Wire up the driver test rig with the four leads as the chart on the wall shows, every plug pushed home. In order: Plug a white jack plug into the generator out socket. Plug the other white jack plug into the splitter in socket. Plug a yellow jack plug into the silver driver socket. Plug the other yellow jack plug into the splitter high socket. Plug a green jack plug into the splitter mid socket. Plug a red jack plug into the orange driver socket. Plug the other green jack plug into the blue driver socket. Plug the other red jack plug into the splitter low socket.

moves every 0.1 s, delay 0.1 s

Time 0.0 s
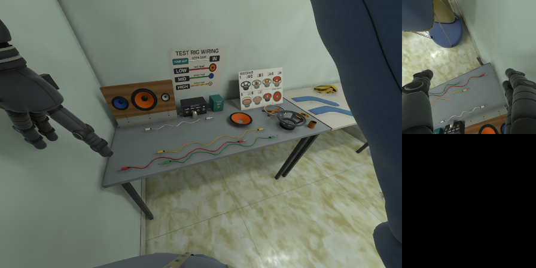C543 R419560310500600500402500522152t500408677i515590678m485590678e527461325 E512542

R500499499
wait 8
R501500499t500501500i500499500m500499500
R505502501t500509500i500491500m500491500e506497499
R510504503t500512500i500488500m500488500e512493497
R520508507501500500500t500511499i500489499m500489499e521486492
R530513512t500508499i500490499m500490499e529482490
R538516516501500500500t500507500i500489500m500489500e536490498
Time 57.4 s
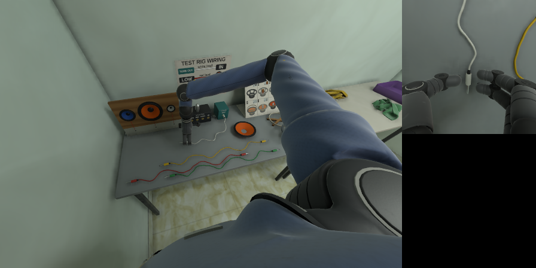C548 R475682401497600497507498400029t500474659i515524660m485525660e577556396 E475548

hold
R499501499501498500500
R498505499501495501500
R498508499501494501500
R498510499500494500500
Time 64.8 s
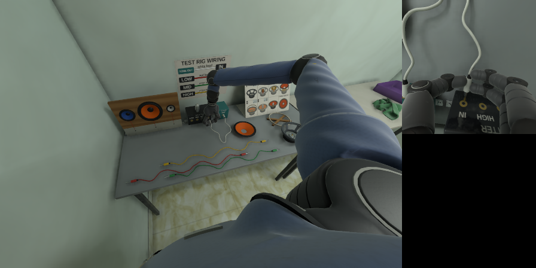C548 R517680442500600502407501462004t500485657i515512659m485512660e604556387 E475548

R498498503
R498498503
R498498504
R498498504
R498498504
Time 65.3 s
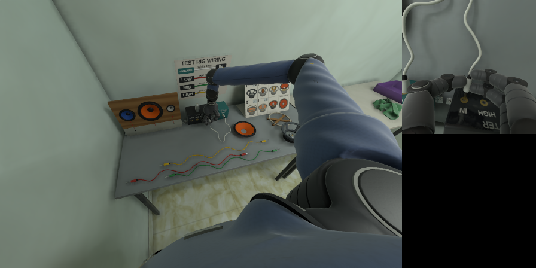C548 R516680444500600501407500462004t500485657i515512659m485512660e602556388 E475548

R498498503
R499498501
hold
hold
hold
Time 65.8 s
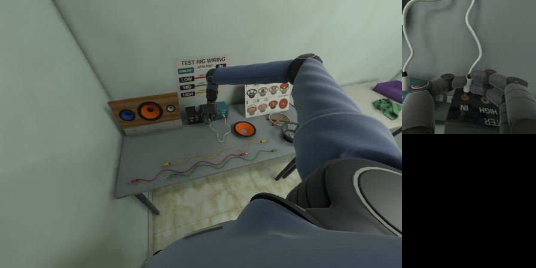C548 R516680445500600501407500462004t500485657i515512659m485512660e601556388 E475548

R498498502
R498497504
R498497506
R498497507
R497497506
R497496507
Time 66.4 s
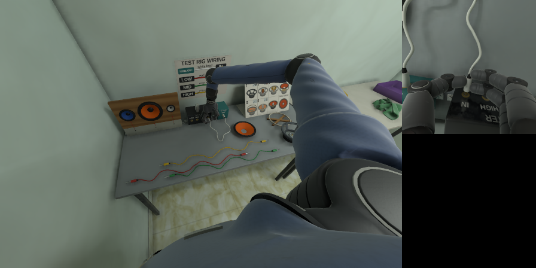C548 R515680448500600501407500462004t500485657i515512659m485512660e599556389 E475548

R497497508
R497497510
R496497509
R497497508
hold
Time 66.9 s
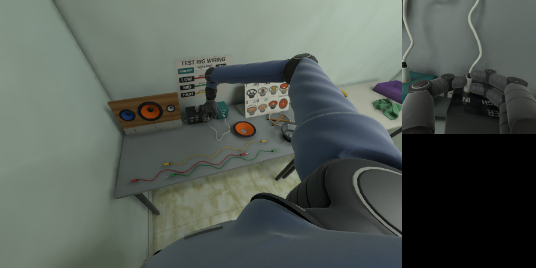C548 R514680450500600501407500462004t500485657i515511659m485512660e597557390 E475548

hold
R498497502
R499497500
R499497499
hold
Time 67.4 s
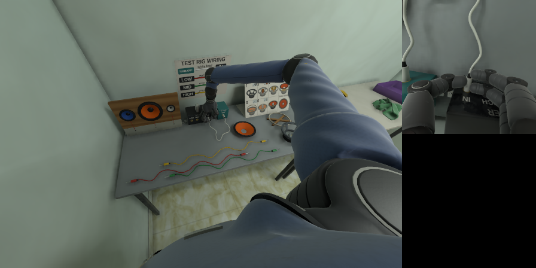C548 R515680450500600502407500463004t500485657i515511659m485512660e598557390 E475548

hold
Rt500515491i500488494m500485492
R499497499t500505496i500498497m500496496
Rt500493501i500509500m500508499
R499497499t500489501i500513501m500513500
R499494498t500488502i500514502m500514501
R500492495t500493501i500507501m500508501
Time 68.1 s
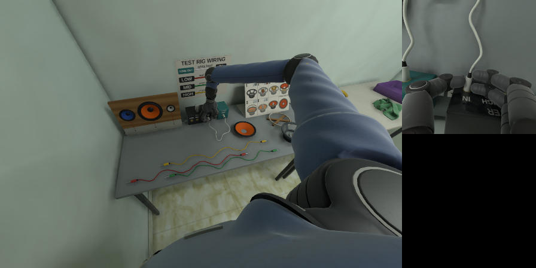C548 R514679450500600502407500462020t500478658i515520659m485520659e598556389 E475548

R499487490t500498500e503493499
R497483484
R491481475t500501500m500499500
R486483467499498500500
R480488461500494500500
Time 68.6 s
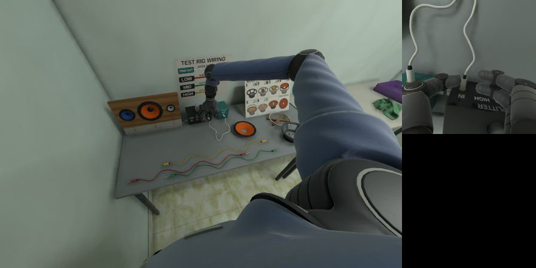C548 R512672442500600502407500462029t500474659i515525660m485525660e601552388 E475548

R475493459500491501500
R473497459500487501500
R472499461500484501500
R471500462500482501500e489499504
R471500462500481502500e488499505
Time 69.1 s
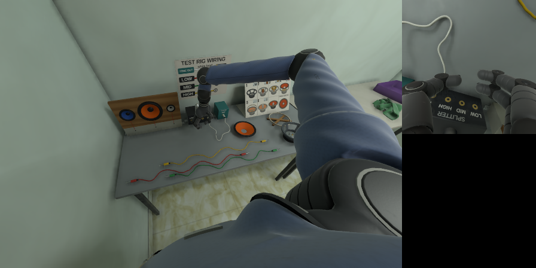C548 R499670422498600503418500443028t500474659i515525660m485524660e598552389 E475548

R472500463500481502500e488501505
R472500463500481502500
R471499463500480502500
R471500463500481502500
R471501463500481502500e483503505
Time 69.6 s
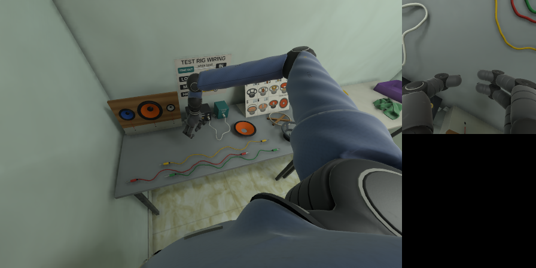C548 R484670403494600502444498417028t500474659i515525660m485524660e590552392 E475548

R472500464499481502500e483503505
R472500463499481502500e480504505
R472502463499481502500e479506506
R471499464499481503500e478504505
R472502463499481502500e475507505
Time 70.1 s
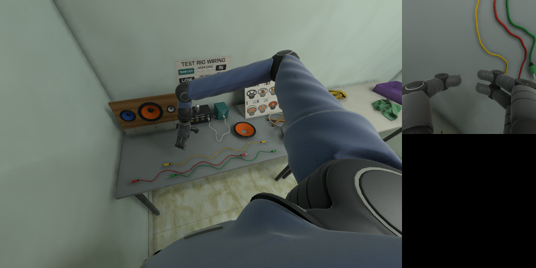C548 R467672382490599498479496402028t500474659i515525660m485524660e578554396 E475548

R472499464499481502500e473502505
R472503464499481502500
R474507466499482502500
R476511469499482502500
R480515475499484501500
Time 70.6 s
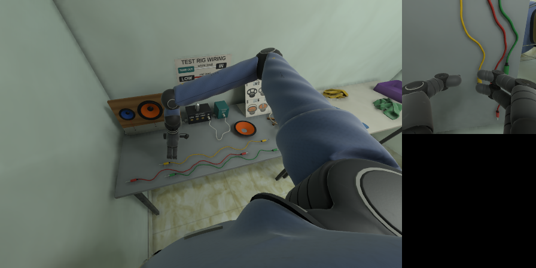C548 R454673365488599493510494401028t500474659i515525660m485524660e562556398 E475548

R484516480499487501500
R490514486499491501500
R494509491499494501500
hold
R499500498
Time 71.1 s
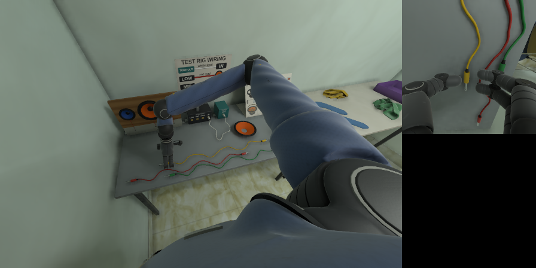C548 R448680358489599489529493405028t500474659i515525660m485524660e555561398 E475548

hold
hold
hold
R499502499501498500500
R497506500501497500500
R496509501501496500500
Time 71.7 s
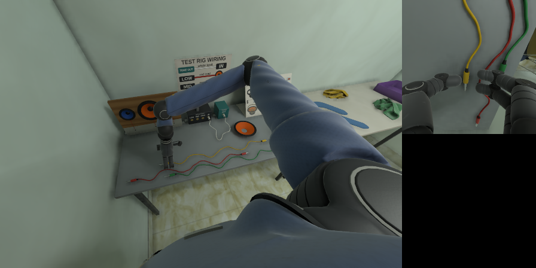C548 R448682358489599489531493405028t500474659i515525660m485524660e554562398 E475548

R496511501500496500500e497505499
R498511500500497501500e500504499
R499510500e502505499
R500509499501500500500e501509499
R499504499
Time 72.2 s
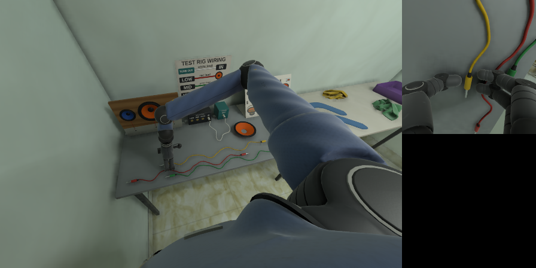C548 R447689359489599489535494407028t500474658i515525660m485524660e553566398 E475548

R500503499
hold
hold
Rt500504501i500496501m500495500
R500503499
Rm500495500
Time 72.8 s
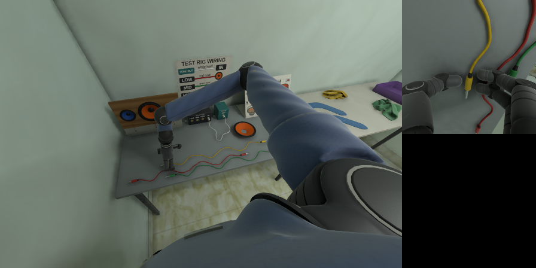C548 R447690359489599490535494407021t500478658i515522659m485520660e552567398 E475548

Rt500502501i500496501m500495500
Rt500502501m500495500
Rt500502501i500497502m500495500
Rt500503501i500497502m500495500
Rt500503501i500497502m500495500
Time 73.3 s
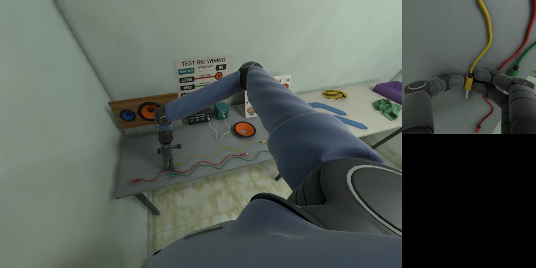C548 R447690359489599490535494407014t500480658i515519659m485514660e552567398 E475548

Rt500504500i500496501m500495500
Rt500504500i500496501m500495500
Rt500498500m500500499
Ri500497502
Ri500497502
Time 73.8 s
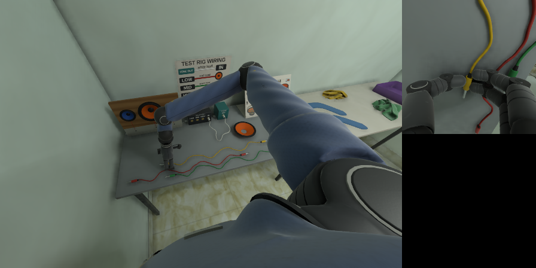C548 R447690359489599490535494407009t500481657i515514658m485512660e552567398 E475548

Ri500497502
Ri500497502
R500503500t500504499i500500501m500497499
Rt500511496i500494498m500492496
Rt500518491i500489494m500486492
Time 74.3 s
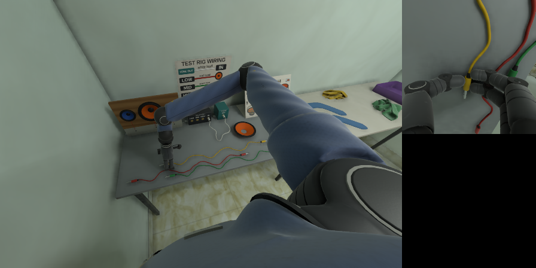C548 R447690359489599490535494407007t500483657i515512658m485511659e552567398 E475548

Rt500518490i500487494m500485492
hold
Rt500517490i500487494
Rm500484492
hold
R500498499
R500497499
